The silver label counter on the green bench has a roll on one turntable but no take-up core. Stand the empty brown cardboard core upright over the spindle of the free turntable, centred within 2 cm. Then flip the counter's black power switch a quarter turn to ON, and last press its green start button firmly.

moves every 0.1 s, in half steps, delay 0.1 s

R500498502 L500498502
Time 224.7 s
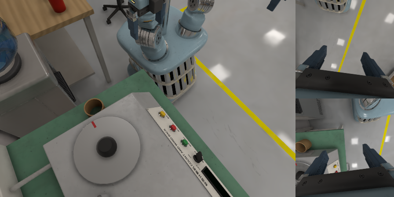C563 R501605364500600500575500566094e497588432 L640627426500600500575500566094e608592496

R498498500
R495502495496500498500
R486508484493500493500
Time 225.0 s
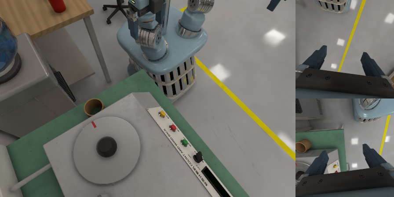C563 R501605364500600500575500566094e497588432 L640627426500600500575500566094e608592496

R479514473487498488500 L498496502
R470520460482500484500e475504509
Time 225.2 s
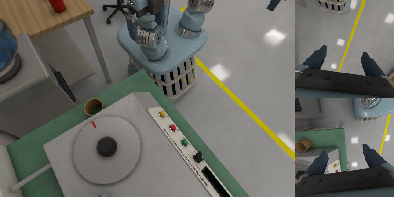C563 R500606362502600498575500566094e496588432 L640628426500600500575500566094e608592496

R461526451476500479500e466504512
R450530442471502476500e462506514
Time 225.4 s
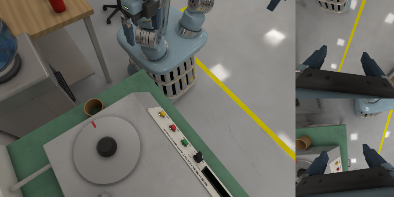C563 R498608358507599492575500566094e494588433 L640627426500600500575500566094e608592496

R441534435467504476500e460508515
R434540430465508474500e456510515
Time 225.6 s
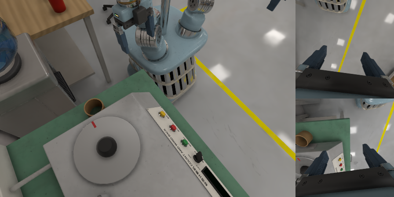C563 R493611353515597483575500566094e490589434 L639627426500600500575500566094e608592496

R426544429465512474500e454510515
R418548430465516476500e452512513
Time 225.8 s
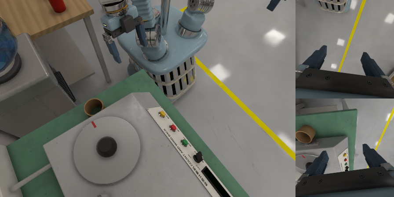C563 R487615345523593472576500564094e486590435 L640627426500600500575500566094e608592496

R411552435464520478500e452514513
R410556443468522482500e454516511
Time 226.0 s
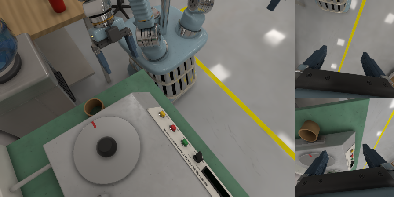C563 R479620338530587460580500560094e481591436 L639627426500600500575500566094e608592496

R411558451472524485500e457516509
R416558460475524487500e461516507
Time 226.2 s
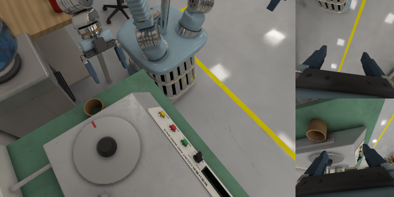C563 R471626332533580449584501555094e477592437 L639627426500600500575500566094e608592496

R423554469481524490500e465514506
R436548480487522492500e473512505
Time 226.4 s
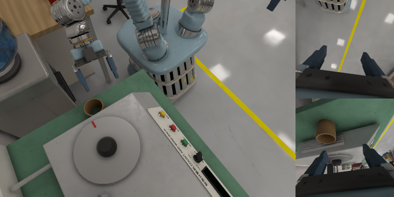C563 R462633327532573440588501548094e472594437 L639627426500600500575500566094e608592496

R451538488491516495500e479508504
R468524494492512497500
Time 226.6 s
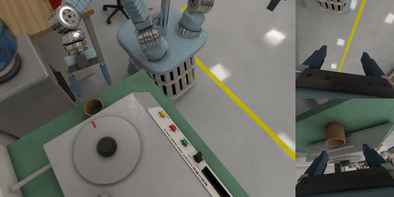C563 R456638325530569434591500541094e469595437 L639627426500600500575500566094e608592496

R484510498
R494502501
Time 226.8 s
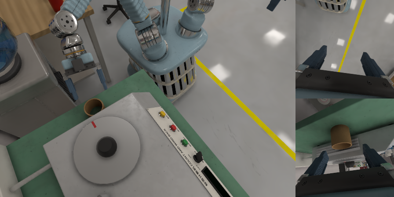C563 R452641324528567431593500537094e468596437 L639627426500600500575500566094e608592496

hold
hold
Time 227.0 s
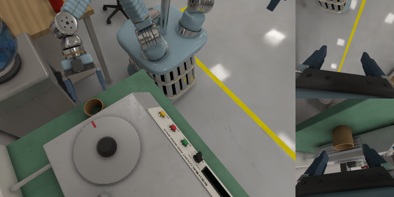C563 R451642324527567431593500536094e467596437 L639627426500600500575500566094e608592496

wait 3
R500492502
R502492504
